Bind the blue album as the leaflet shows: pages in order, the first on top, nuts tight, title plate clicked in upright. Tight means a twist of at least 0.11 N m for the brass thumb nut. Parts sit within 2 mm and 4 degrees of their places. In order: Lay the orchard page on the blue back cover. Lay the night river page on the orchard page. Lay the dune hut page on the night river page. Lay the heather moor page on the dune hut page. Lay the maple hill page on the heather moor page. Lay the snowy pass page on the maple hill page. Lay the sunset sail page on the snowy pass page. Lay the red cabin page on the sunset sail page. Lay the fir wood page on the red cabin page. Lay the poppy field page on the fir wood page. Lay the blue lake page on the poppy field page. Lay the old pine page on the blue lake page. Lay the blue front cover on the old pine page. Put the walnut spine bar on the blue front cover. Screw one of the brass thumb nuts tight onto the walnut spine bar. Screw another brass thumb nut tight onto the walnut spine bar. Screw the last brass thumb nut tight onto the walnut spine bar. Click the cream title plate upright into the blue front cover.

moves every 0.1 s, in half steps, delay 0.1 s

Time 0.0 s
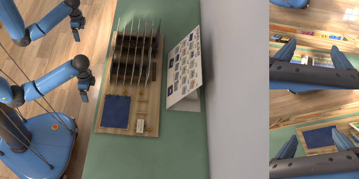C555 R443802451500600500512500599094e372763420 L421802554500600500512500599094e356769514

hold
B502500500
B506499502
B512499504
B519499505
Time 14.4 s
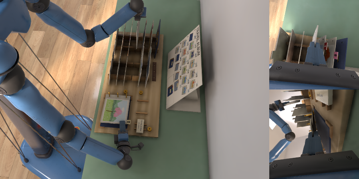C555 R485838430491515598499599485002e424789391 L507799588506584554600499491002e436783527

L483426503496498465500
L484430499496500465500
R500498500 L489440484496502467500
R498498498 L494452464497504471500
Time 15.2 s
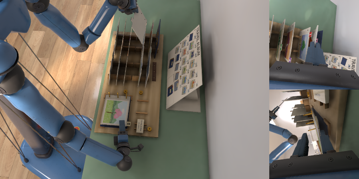C555 R485839427491517598498599483034e424789391 L503775570545575548589456487002e427788523

R498488467498500498500 L517506355497514493500
R497472481498500491490 L517508351497514493500
R499450504497500481500 L516508357497514493500
R504428523496498469500 L514506366499514494500
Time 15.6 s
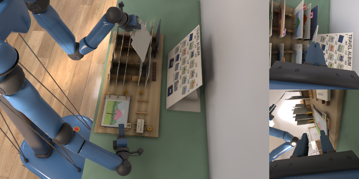C555 R485834421493518598503598482034e422789389 L507776538553573542584451479002e422791511

R507412538493498452500 L513504384499512496500
R509406548489500439500 L511504404496510497500
R510410557489500429500 L508504436498508498500
R513416563488498421500 L505502464
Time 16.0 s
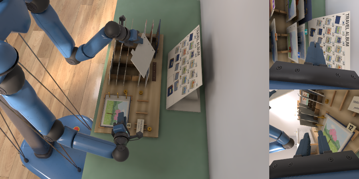C555 R486818428499526596535591476024e410793395 L510777516559572537581448473002e420792504

R514424568487498414500 L503500486
R516430570486498410500 L501500496498502500500
R518432570486498410500 L500500500
R516432570486498410500
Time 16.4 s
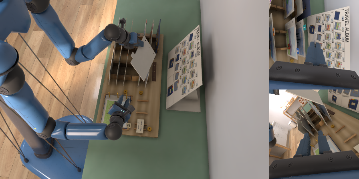C555 R490799445519531593586541468024e401795399 L510777511560572536580448471002e420792503

R514434566485498414500
R513438561487500418500
R510444555489500429500
R509452548491498439500
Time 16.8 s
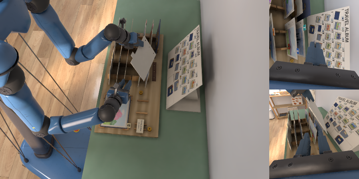C555 R492786458535525590594485468024e396796401 L510777511560572536580448471002e420792503

R508462536493498452500
R505472525496500465500
R503484515497500481500
R499494506499500494500
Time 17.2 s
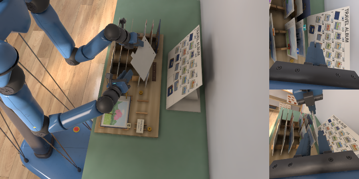C555 R494777467542515590581448471024e395796402 L510777511560572536580448471002e420792503

hold
hold
hold
R506502509
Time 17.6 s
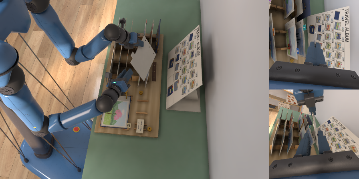C555 R494777467542515589580447471024e395796402 L510777511560572536580447471002e420792503

R511502520
R516504533
R521508542
R522506545
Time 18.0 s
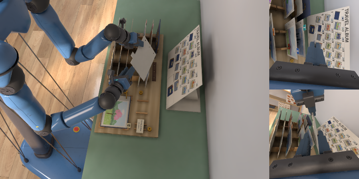C555 R496778471542515590580447471024e398795403 L510777511560572536580448471002e420792503

R519506540
R511502526
R506500513500500500476
hold
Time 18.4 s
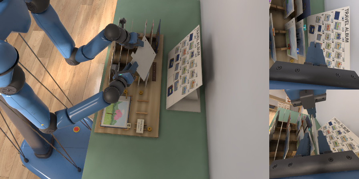C555 R500779480542515590580447471024e403795405 L510777511560572536580448471002e420792503

R500500500
hold
hold
hold
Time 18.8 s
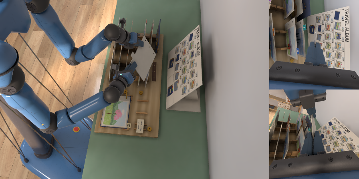C555 R501779480542515590580447471007e403795405 L510777511560572536580448471002e420792503

L500500500500500500522
hold
hold
hold
hold
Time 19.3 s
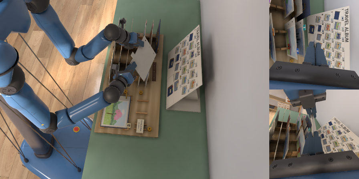C555 R501779480542515590580447471002e403795405 L510777511560572536580447471013e420792503

hold
L500498502
L498490510
R497498493 L495482517
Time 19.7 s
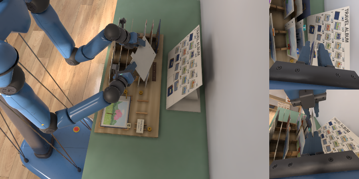C555 R501779480542515590580447471002e403795405 L510777511560572536580447471024e420792503

R491498474 L493476527
R480500452 L492474535
R473500426 L488480543
R466498406501500504500 L482494552
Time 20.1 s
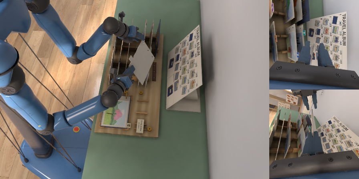C555 R498779472542515589580447471002e400795403 L509772518560572535580447471024e422791504

R465496394505500517500 L476514565
R465496390508498532500 L469532580
R472498395512496547500 L462544597502498500500
R483504405514496557500 L455552610503496505500
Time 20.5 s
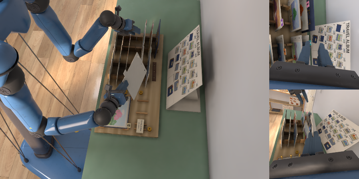C555 R490779448538518591588464470002e393796401 L503776534560572536580448471024e416793509

R497516428516494568500 L449558621503492517500
R509528451518494577500 L444562626507488530500
R518544469519494583500 L442562628511484541500
R520560479521494587500 L441560623511482549500
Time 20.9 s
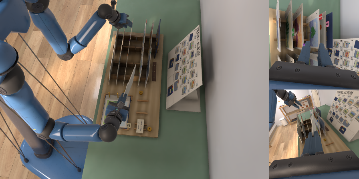C555 R490783434523523595595518473002e402795398 L491790561545579542589462475024e407795514

R515578484518494589500 L444554614513480551500
R508590487519494587500 L449544600513480549500
R496598489519496583500 L457532578510484543500
R487600494516496578500 L470522553508488532500
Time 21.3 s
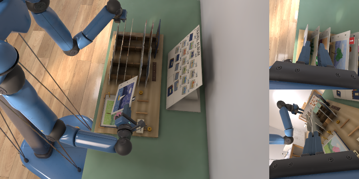C555 R493802431503516599562577485002e413793395 L479801585508585552599499487024e414793520

R478596496514494570500 L482510529505492519500
R474590499513496561500 L494502511502496509500
R473578501511498551500
R477564502507498538500
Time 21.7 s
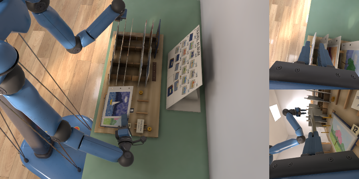C555 R488823430494504600515599497002e419791392 L476804591495584555599512491024e418791523

R486546501502498521500
R494528501501498508500
R498514502
hold
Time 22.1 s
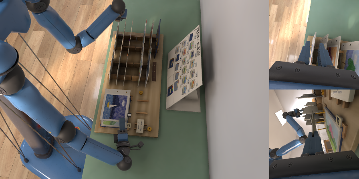C555 R485832430492500600500600500002e425788391 L476803591495583555599512491024e418791523

R498500500 L498500500
hold
hold
hold
hold
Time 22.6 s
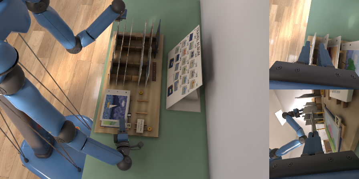C555 R485832430492500600501600500002e425788391 L476803591495583555599512491024e418791523

R500500498
R498502498
R498504498
R500506500
R500510500
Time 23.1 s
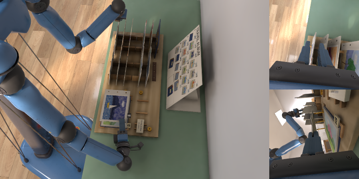C555 R485833430492500600501600500002e426788390 L476803591495583555599512491024e418791523

R500512500
R500510500
R500508500
R500508500
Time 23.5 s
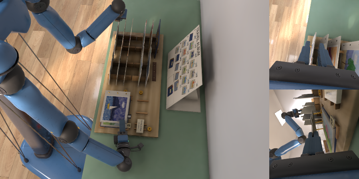C555 R485835430492500600501600500002e428787390 L476803591495583555599512491024e418791523

hold
hold
hold
R498502500498500502500
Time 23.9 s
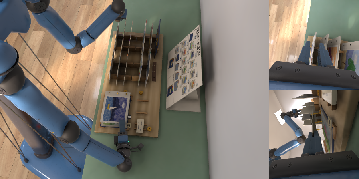C555 R485836430492500600501600500002e430786389 L476803591495583555599512491024e418791523

R500504500493500503500
R500506502487500502500
R500506502486500501500
R500506502486500501500
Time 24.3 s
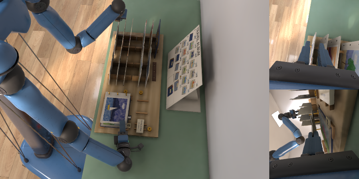C555 R485837430492506600500600494002e427787390 L476803591495583555599512492024e418791523

R500504502488502500531
R500504502492500501500
hold
R500500500
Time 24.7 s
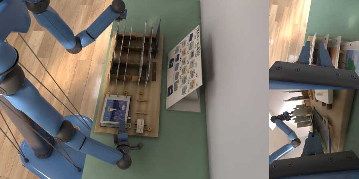C555 R485838431492515598499599484004e423789392 L476803591495583555599512491024e418791523

hold
hold
R499500496
R499500486
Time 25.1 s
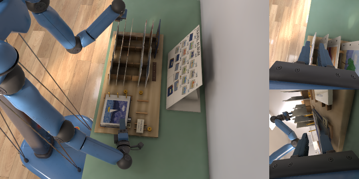C555 R485839431492515598499599484033e423789392 L476803591495583555599512491024e418791523

R498498475
R496498465
R495496462
R496484477501500494500
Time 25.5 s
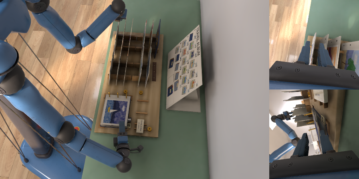C555 R485839425492515599499599484033e424788389 L476804591495583555599512491024e418791523

R496470501500500488491
R493456537499498471500
R489444571498496453500
R486440599499494437500
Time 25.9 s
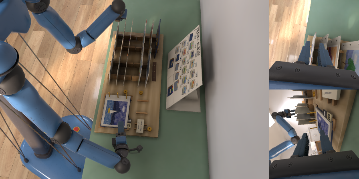C555 R484832426494516598511598484033e418791392 L476803591495583555599512492024e418791523

R484444619502492425500
R484456629501492417500
R484468631502494413500
R484480629501494415500
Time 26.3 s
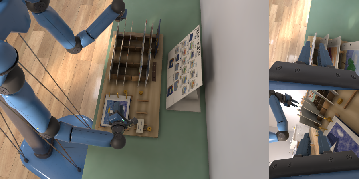C555 R480821451498520598561578485024e403795400 L476803591495583555599512492024e418791523

R483488623501494419500
R487492605500494431500
R491494584500496445500
R494496554501498464500
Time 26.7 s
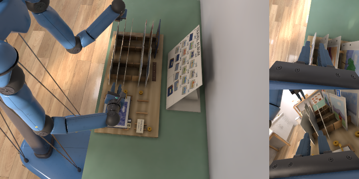C555 R477818478504519598595529490024e397796402 L476803591495583555599512492024e418791523

R497498528502498480500
hold
R500500502
hold
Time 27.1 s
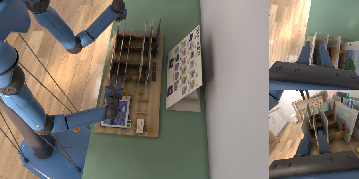C555 R476817485506517598599511492024e397795403 L476803591495583555599512491024e418791523

hold
R500502512
R502504525
R503506537
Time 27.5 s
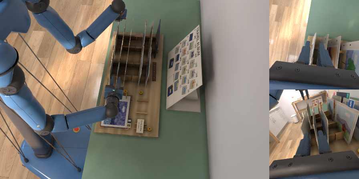C555 R476817487506517598599511492024e397795403 L476803591495583555599512492024e418791523

R506508546
R504508545
R505506542
R501506527
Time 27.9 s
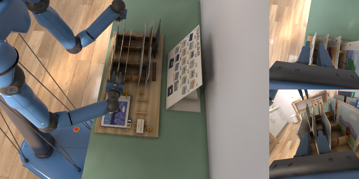C555 R477819497506517598599512492024e401795406 L476804591495583555599512491024e418791523

R500502512500500500476
hold
hold
hold
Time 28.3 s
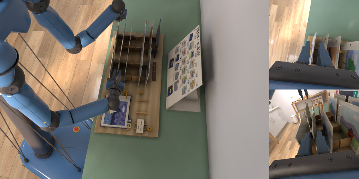C555 R477820500506517598599512492019e403795407 L476803591495583555599512491024e418791523

R500500500
hold
R500498500
R502486500
R504470499
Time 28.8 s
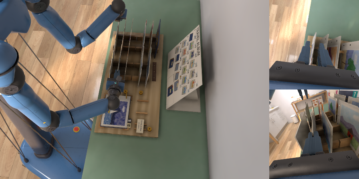C555 R477819500506517598599512492002e403795407 L476803591495583555599512491024e418791523

R505452495
R504438487
R502436466
R501444441
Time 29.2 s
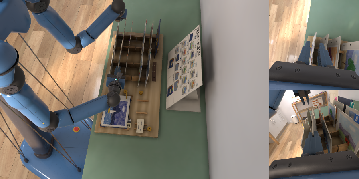C555 R478808497506518598599512492002e402795407 L476804591495583555599512492024e418791523

R497464416
R493482397
R489494382
R488498376
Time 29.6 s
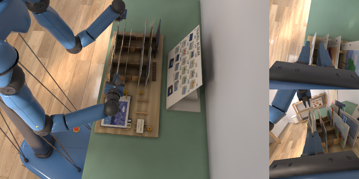C555 R478801477506517598599512491002e397796403 L476804591495583555599512491024e418791523

R490500376
R491502380501500506500
R502504391502500521500
R514508401504500535500
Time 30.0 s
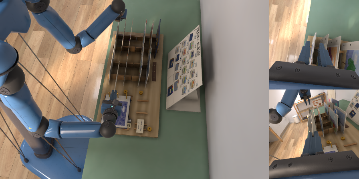C555 R476801450506517598598516491002e392796401 L476803591495583555599512491024e418791523

R524516423505500550500
R532524447507500560500
R534536468508500569500
R532546483507500574500
